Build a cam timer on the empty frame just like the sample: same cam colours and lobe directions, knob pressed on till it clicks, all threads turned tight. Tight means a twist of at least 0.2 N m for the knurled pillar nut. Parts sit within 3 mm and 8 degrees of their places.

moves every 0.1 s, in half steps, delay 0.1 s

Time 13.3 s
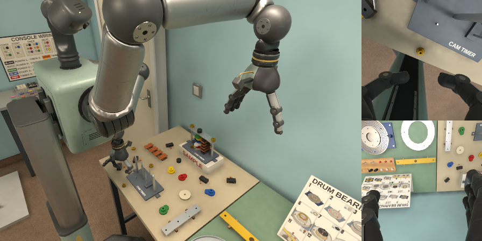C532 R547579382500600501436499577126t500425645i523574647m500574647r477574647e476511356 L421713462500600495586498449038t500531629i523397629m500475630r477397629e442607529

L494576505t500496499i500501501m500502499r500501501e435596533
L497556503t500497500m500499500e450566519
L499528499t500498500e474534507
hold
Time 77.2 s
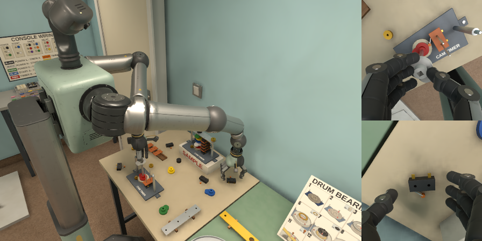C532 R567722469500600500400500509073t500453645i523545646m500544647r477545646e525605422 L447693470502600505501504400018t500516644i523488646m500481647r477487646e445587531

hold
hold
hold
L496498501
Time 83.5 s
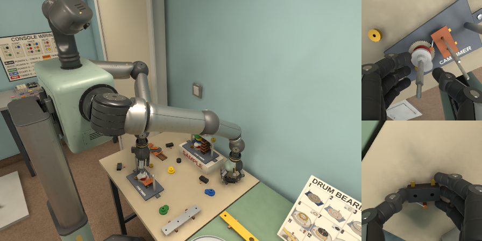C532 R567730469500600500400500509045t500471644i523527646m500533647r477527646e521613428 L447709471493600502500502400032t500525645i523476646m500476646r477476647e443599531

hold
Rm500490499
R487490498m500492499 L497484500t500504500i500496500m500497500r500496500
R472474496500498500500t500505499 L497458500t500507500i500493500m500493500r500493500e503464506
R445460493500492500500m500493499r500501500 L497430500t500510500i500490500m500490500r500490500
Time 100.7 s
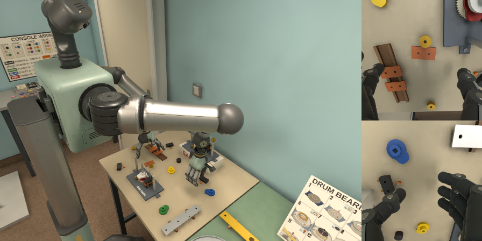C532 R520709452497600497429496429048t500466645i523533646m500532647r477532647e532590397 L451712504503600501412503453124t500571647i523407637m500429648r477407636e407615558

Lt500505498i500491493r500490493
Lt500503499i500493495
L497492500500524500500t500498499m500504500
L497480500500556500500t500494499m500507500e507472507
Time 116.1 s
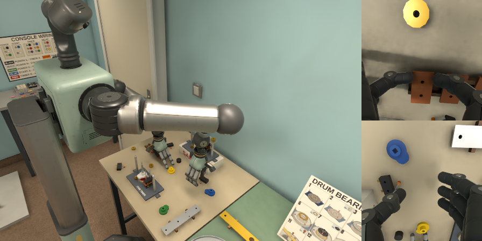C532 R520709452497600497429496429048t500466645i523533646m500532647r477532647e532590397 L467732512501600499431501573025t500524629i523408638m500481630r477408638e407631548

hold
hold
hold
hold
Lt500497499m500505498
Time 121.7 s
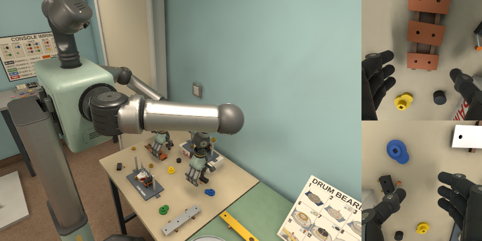C532 R520709452497600497429496429048t500466645i523533646m500532647r477532647e532590397 L471722517498600498573503569084t500552645i523451647m500451647r477451647e417614552

L497522500t500497500i500505500m500505500r500505500
L494542500t500493500i500508500m500508500r500509500
L494540500t500490500i500511500m500511500r500511500
L496526501t500490500i500512500m500512500r500512500
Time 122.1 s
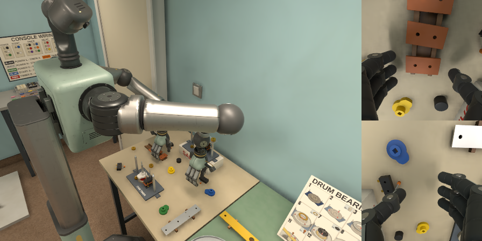C532 R520709452497600497429496429048t500466645i523533646m500532647r477532647e532590397 L470728517497600498572503569074t500548645i523457647m500456647r477457647e418618550

L497512500t500492500i500505500m500505500r500505500
Lt500493500i500505500m500505500r500505500
Lt500496500i500504500m500504500r500503500
Lt500495500r500503500
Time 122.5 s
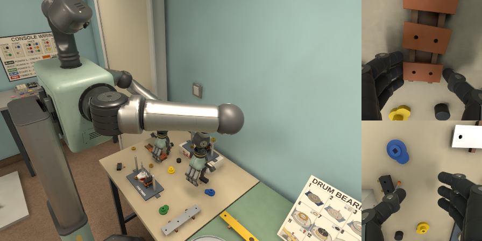C532 R520709452497600497429496429048t500466645i523533646m500532647r477532647e532590397 L471731517498600498572503569058t500540645i523465647m500465647r477465647e418618549

Lt500495500
Lt500497500m500501500
Lt500495499i500501500m500502500r500502500
hold
Lt500494499i500502499m500504499r500503499
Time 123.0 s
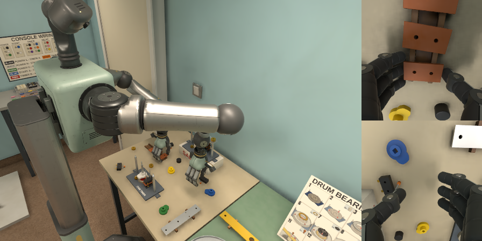C532 R520709452497600497429495429048t500466645i523533646m500532647r477532647e532590397 L471731517498600498572503569055t500539645i523468647m500466647r477468647e418618550

Li500503499m500505499
Lr500502500
Lm500506499
L496496498i500501500
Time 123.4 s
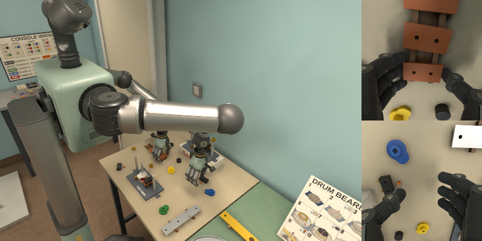C532 R520709452497600497429495429048t500466645i523533646m500532647r477532647e532590397 L470731517498600498572503569054t500538645i523469646m500466647r477470646e418618550

L496482490
L497462479
L496450457500502500500
L494442440
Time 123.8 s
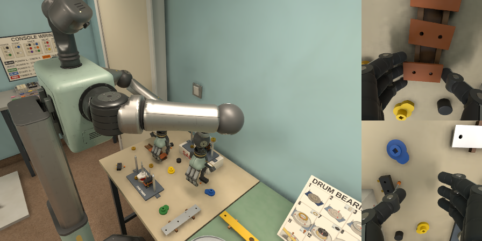C532 R520709452497600497429495429048t500466645i523533646m500532647r477532647e532590397 L470725513498600498573503569054t500538645i523469646m500466647r477471646e418616550

L492440429500502500500e529478490
L492440423500504500500e536476483
L492440423500506500500e548458478
L492440423e558436474
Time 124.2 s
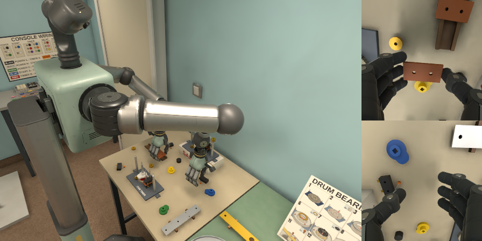C532 R520709452497600497429496429048t500466645i523533646m500532647r477532647e532590397 L468713497498600498574503567054t500538645i523469646m500466647r477471646e426609547

L490442425499504501500e559434467
L490442425500504503500e555444460
L490444430500504503500e547452460
L490452436e540450463
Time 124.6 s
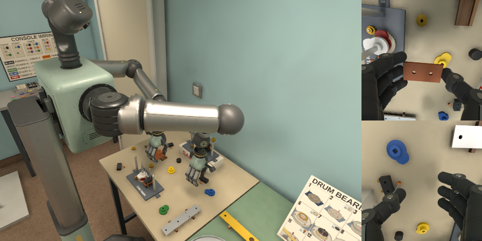C532 R520709452497600497429495429048t500466645i523533646m500532647r477532647e533590397 L467700481497600499576503565054t500538645i523469646m500466647r477471646e438597539

L492468453499502499500e528462471
L494482470e516486479
L496490484
L496496496499500501500
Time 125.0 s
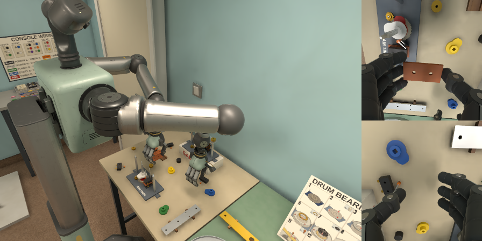C532 R520709452497600497429496429048t500466645i523533646m500532647r477532647e532590397 L466694472498600498577503564054t500538645i523469646m500466647r477471646e442592535

hold
L497500500
B499500500
B490500498
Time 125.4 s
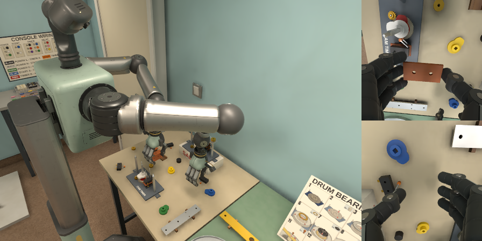C532 R520709452497600497429495429048t500466645i523533646m500532647r477532647e532590397 L466694472497600498577504564054t500538645i523469646m500466647r477471646e442592535

B476500494
B465500492
B463500492
B473500494
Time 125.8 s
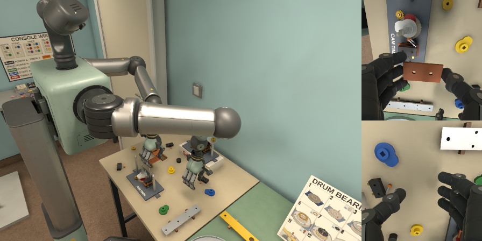C532 R512710444497600497428495431048t500466645i523533646m500532647r477532647e522590386 L458694464497600498578504562054t500538645i523469646m500466647r477471646e434592525

B489500498
hold
L516508518499500501500
hold
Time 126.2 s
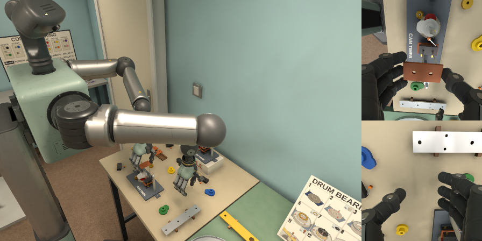C532 R507709439497600497428496431048t500466645i523533646m500532647r477532647e519591385 L454694460497600498579503562054t500538645i523469646m500466647r477471646e432592524

hold
hold
hold
L496498501
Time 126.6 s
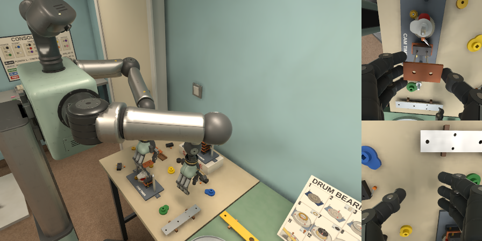C532 R508709439497600497428496431048t500466645i523533646m500532647r477532647e520590384 L455694460497600498579503561054t500538645i523469646m500466647r477471646e433592523

hold
hold
L503504503
L503508500
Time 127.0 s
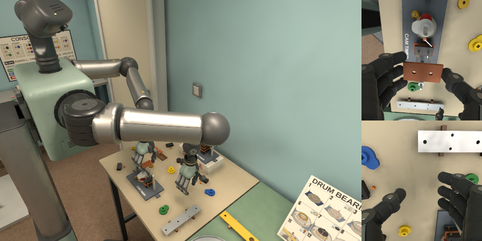C532 R508710440497600497428495431048t500466645i523533646m500532647r477532647e519590384 L455694461497600498579503562054t500538645i523469646m500466647r477471646e432592524

L499522499
L497534500
R497498500 L497526500
L499508501
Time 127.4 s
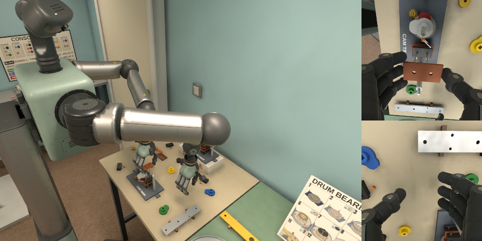C532 R508709439497600497428496431048t500466645i523533646m500532647r477532647e519590384 L455700460497600498579503561054t500538645i523469646m500466647r477471646e432596523

hold
hold
hold
hold
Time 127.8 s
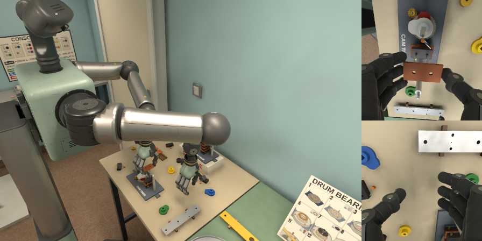C532 R508709439497600497428495431048t500466645i523533646m500532647r477532647e519590384 L456700461497600498579503561054t500538645i523469646m500466647r477471646e432596523

L496498501499500501500
R497498500 L494498500
hold
hold
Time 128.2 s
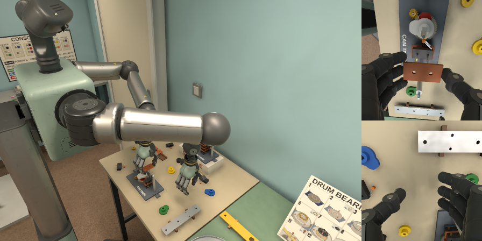C532 R508709439497600497428495431048t500466645i523533646m500532647r477532647e519590384 L455700460496600498579504561054t500538645i523469646m500466647r477471646e432596523

hold
L497500497
L496500496501502499500
L496504496
L496508498
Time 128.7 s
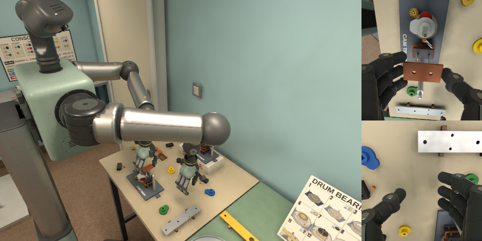C532 R508709439497600497428496431048t500466645i523533646m500532647r477532647e520590384 L455701460497600498579503561054t500538645i523469646m500466647r477471646e433596522

L496510501
L496508501
L497506500
hold
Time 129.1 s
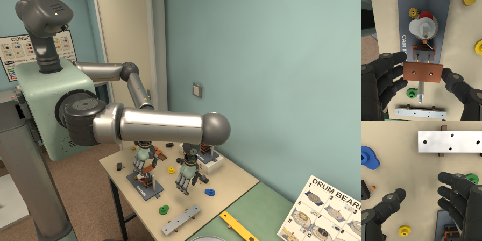C532 R508709439497600497428496431048t500466645i523533646m500532647r477532647e519590384 L455703460497600498579504561054t500538645i523469646m500466647r477471646e433598522

L497500500
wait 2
L497514503
L497530503
L497540500
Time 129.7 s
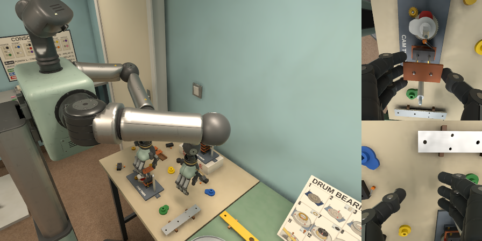C532 R508709439497600497428496431048t500466645i523533646m500532647r477532647e520590384 L455705460497600498579504561054t500538645i523469646m500466647r477471646e432600521

L496546501
L497544500
L497540500
L496532501
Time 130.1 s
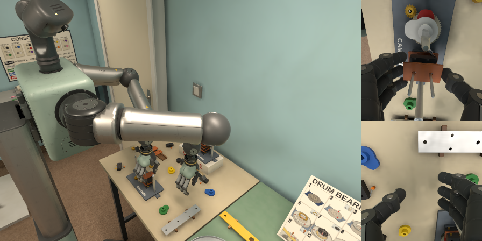C532 R508709439497600497428496431048t500466645i523533646m500532647r477532647e520590384 L455715460497600498579504561054t500538645i523469646m500466647r477471646e432606519

L496522501
L497510500501498499500
hold
hold
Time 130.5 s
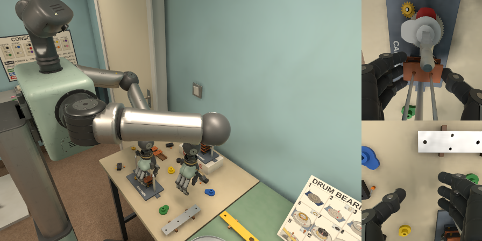C532 R508709439497600497428496431048t500466645i523533646m500532647r477532647e520590384 L455719460497600499579503561054t500538645i523470646m500466647r477471646e432608518

hold
L497496500t500498500m500503500
Lt500501500i500500501m500501500
L497494500i500499500m500499500r500499500
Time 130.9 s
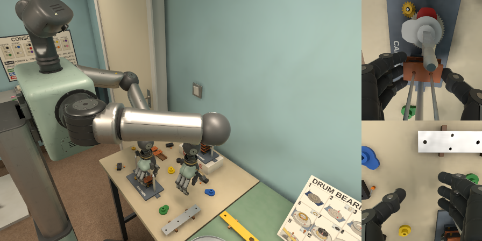C532 R508709439497600497428496431048t500466645i523533646m500532647r477532647e519590384 L455719460497600499579503561055t500538645i523470646m500466647r477471646e432608518

L496494501t500501500i500499500
L497490503t500501500i500498500m500499500r500498500
L499486501i500498500m500498500r500498500
L497482500t500505500i500494500m500495500r500494500
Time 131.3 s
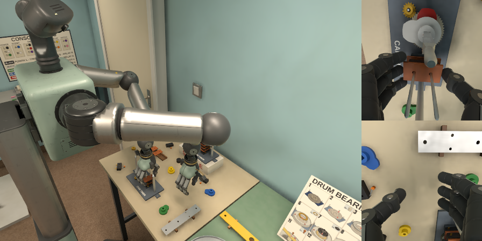C532 R508709439497600497428496431048t500466645i523533646m500532647r477532647e519590384 L455717460497600499579503561057t500540645i523468646m500464647r477470646e432607519

L497482500t500506500i500491500m500494500r500489500
L497488500t500505500i500491500
Lt500502500
hold
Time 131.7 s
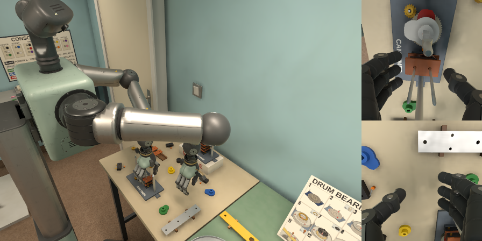C532 R508709439497600497428496431048t500466645i523533646m500532647r477532647e519590384 L455715460497600499579503561067t500544645i523460646m500459647r477460647e432606520

Lt500499500
R501498501 L497494500t500501500i500498500m500498500r500497500
R521504508 L497470500t500502500i500497500m500496500r500496500e504476504
R546510518500498500500 L497440500
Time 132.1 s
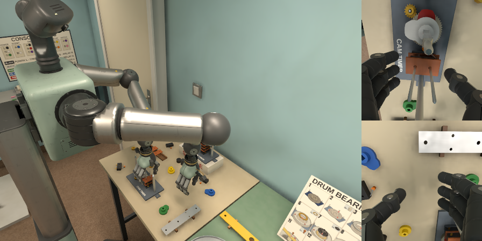C532 R510710440497600497428496431048t500466645i523533646m500532647r477532647e519591385 L455712460497600499579503562070t500545645i523457646m500457647r477457647e432604520

R571516527500496500500 L497410500t500502500m500498500
R589520535500494500500 L498394504499498501500
R590522536500494500500 L505406523499488501500e493428525
R579522530499496499500 L509436546500472500500e486434529
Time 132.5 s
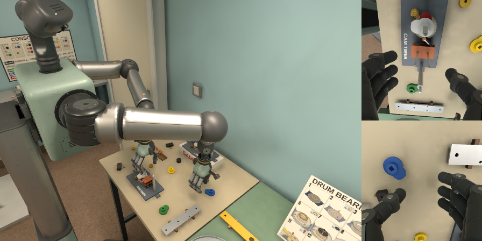C532 R526714446496600497430495429048t500466645i523533646m500532647r477532647e519592391 L455694461497600498578503563073t500546645i523456646m500455647r477455646e432594523

R557524521499496499500 L515480570500450500500e471470543
R531526513 L520518587500432500500e458510552
R511518506501500499500 L522532592500422500500e457528548
L520530587501420499500e460526539
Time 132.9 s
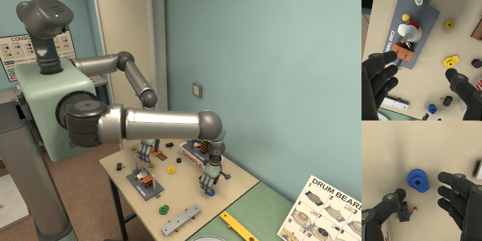C532 R537720450496600496432494427048t500466645i523533646m500532647r477532647e517598401 L461693479498600497538503592073t500546645i523456646m500455647r477455646e424588535

L516530580501422499500e463526534
L517528574501424499500e465530530
L517524571501424499500e472524523
L518524573501422499500
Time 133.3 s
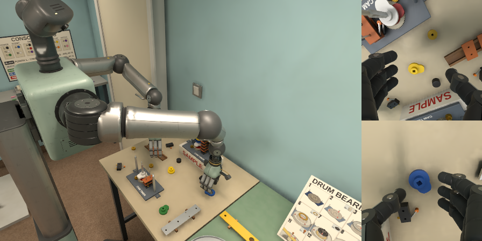C532 R537720450496600496431495427048t500466645i523533646m500532647r477532647e517598400 L465699496500600498480502598073t500546645i523456646m500455647r477455646e416594541

L517526571501420499500
L517524571501422499500
R496498498 L515526573500422500500
L517524571501424499500
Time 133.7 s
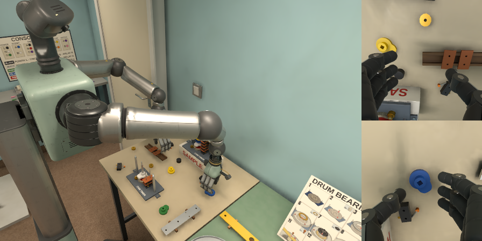C532 R537720450496600496431495427048t500466645i523533646m500532647r477532647e517598400 L470705512500600499428501569073t500546645i523456646m500455647r477455646e411600544

L517526571501424499500
L518526573501422499500e497522494
L521528579500422500500e502528487
L522530583500422500500
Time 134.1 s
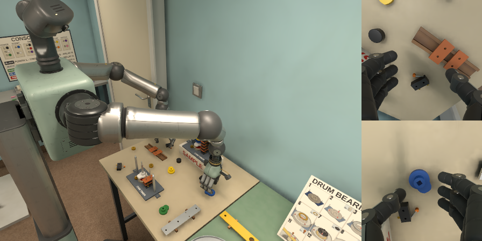C532 R537720450496600496431495427048t500466645i523533646m500532647r477532647e517598400 L475711529500600500401501516073t500546645i523456646m500455647r477455646e410606543

L519534583500428500500
L519534580501438499500
L513534559501458499500
L506532536501476499500
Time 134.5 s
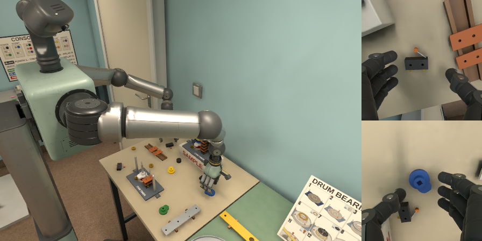C532 R537720450496600496431495427048t500466645i523533646m500532647r477532647e517598400 L479720545500600500405500470073t500546645i523456646m500455647r477455646e414612537

L502516514501490499500
L499504501
L496498498
hold
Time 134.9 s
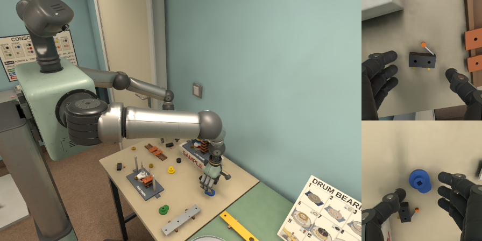C532 R537720450496600496431495427048t500466645i523533646m500532647r477532647e517598400 L480722547500600500406500466073t500546645i523456646m500455647r477455646e416614535

hold
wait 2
R496498498
hold
hold
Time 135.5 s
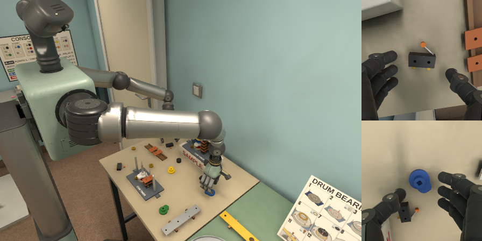C532 R537720450496600496431495427048t500466645i523533646m500532647r477532647e517598400 L480722547500600500406500466073t500546645i523456646m500455647r477455646e416614535

hold
R499520501t500503500i500497500m500497500r500497500
R501542501499498499500t500507500i500493500m500493500r500493500
R500540500t500510500i500490500m500490500r500490500
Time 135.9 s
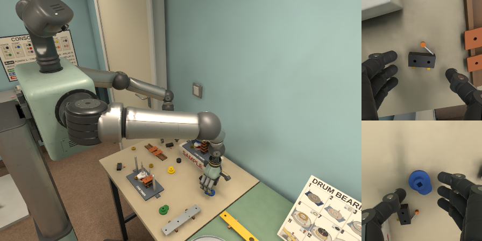C532 R537725450497600496432495427044t500468645i523530646m500530647r477530647e516601402 L480722547500600500406500466073t500546645i523456646m500455647r477455646e416614535

R500526500t500512500i500489500m500488500r500489500
R499512499t500512500i500488500m500488500r500488500
R496502498t500502500i500499500m500499500r500499500
Rt500505498i500498499m500498499r500497499
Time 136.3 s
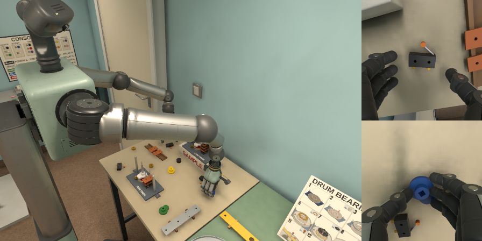C532 R537728450497600496432495427021t500480645i523518647m500518647r477518647e515604404 L480722547500600500406500466073t500546645i523456646m500455647r477455646e416614535

Rt500508498i500496499m500495499r500496499
Rt500509498i500494499m500494499r500494499
Rt500507498
Rm500493498
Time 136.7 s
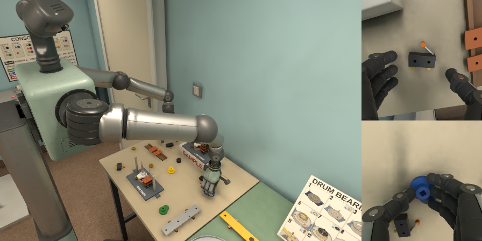C532 R537729450497600496432495427019t500482644i523515645m500519647r477514646e515604404 L480722548500600500406500466073t500546645i523456646m500455647r477455646e416614535

Rt500507498i500498500r500498500
Rm500492498
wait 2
R481480503500502500500
R461462508500506500500
R436452516500510500500
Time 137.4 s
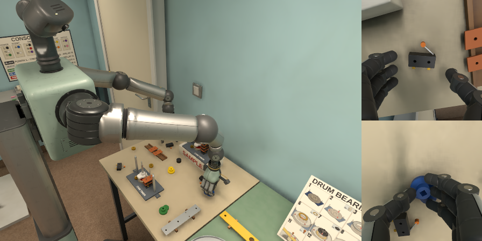C532 R535726451497600496431495428019t500483644i523513645m500519647r477513646e516601402 L480722548500600500406500466073t500546645i523456646m500455647r477455646e416614535

R411452519500514500500e507474496
R403452521500516500500
R400452524501518501500
R401454523500520503500
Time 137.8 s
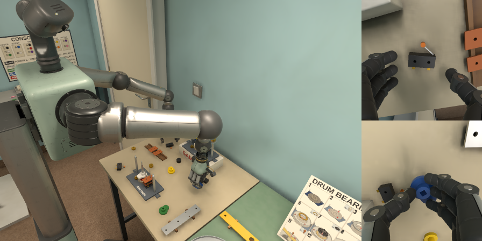C532 R517716455497600497424495436019t500483644i523513645m500519647r477513646e517596399 L480722547500600500406500466073t500546645i523456646m500455647r477455646e416614535

R401454523499522501500
R403456524500522500500
R401456526500522500500
R400456524499522501500e491490541
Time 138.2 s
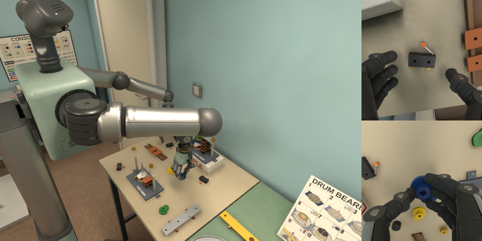C532 R495706461496600498414495449019t500483644i523513645m500519647r477513646e517595403 L480722547500600500406500466073t500546645i523456646m500455647r477455646e416614535

R401456523499522501500
R400454524500522500500i500499500m500491498r500499500
R400456521500522500500
R401456523499520501500e476492563
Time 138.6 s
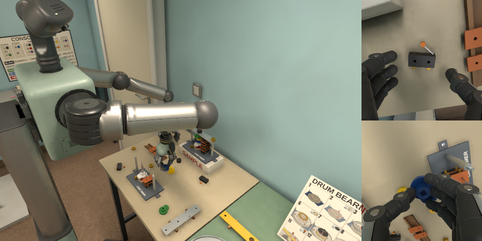C532 R473696466496600499407495464019t500483645i523512645m500519647r477512646e513593414 L480722548500600500406500466073t500546645i523456646m500455647r477455646e416614535

R404456523499518501500e470468574
R407458523500516500500e466460575
R414466519500512500500e462462571
R446496509500508500500e474482543
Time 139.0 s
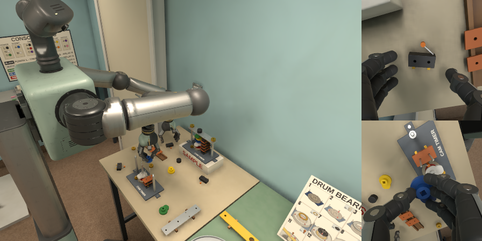C532 R453687472495600499403495476019t500483645i523512645m500519647r477512645e506586430 L480722548500600500406500466073t500546645i523456646m500455647r477455646e416614535

R479522503e486504521
R494524497
hold
hold
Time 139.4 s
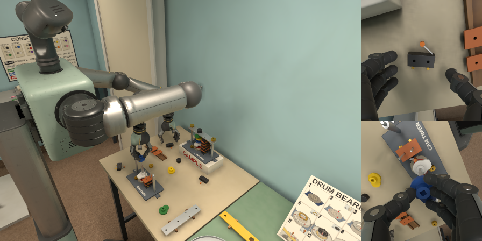C532 R448690473496600499402495479019t500483645i523512645m500519647r477512645e504587433 L480722548500600500406500466073t500546645i523456646m500455647r477455646e415615536

hold
hold
hold
R500504497
